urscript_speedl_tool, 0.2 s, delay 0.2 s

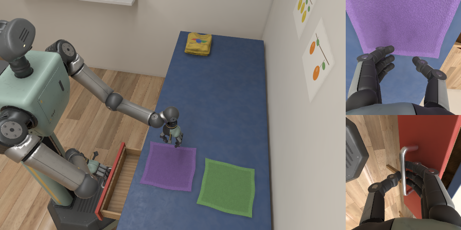R -380 1378 692, 61 78 -12, 77 -62 -13, 4, tips 0 -11 144, 23 11 147, 0 10 147, -23 10 147. L -1 1206 818, 0 100 -1, -98 1 17, 40, tips 0 30 145, 23 -28 147, 0 -28 147, -23 -28 147. Base. Camera 2071, 0 77 64, 100 0 0

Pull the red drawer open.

speedl(in_tool([0.000, -0.032, -0.026, 0.00, 0.00, 0.00]), a=5) # right
rq_move(255) # right
set_thumb([0.000, 0.000, 0.000]) # right
set_index([0.000, 0.000, 0.000]) # right
set_middle([0.000, 0.000, 0.000]) # right
set_ring([0.000, 0.000, 0.000]) # right
speedl(in_tool([0.000, 0.000, 0.000, 0.00, 0.00, 0.00]), a=5) # left
rq_move(174) # left
set_thumb([0.000, 0.000, 0.000]) # left
set_index([0.000, 0.000, 0.000]) # left
set_middle([0.000, 0.000, 0.000]) # left
set_ring([0.000, 0.000, 0.000]) # left
set_base([0.000, 0.000, 0.00])
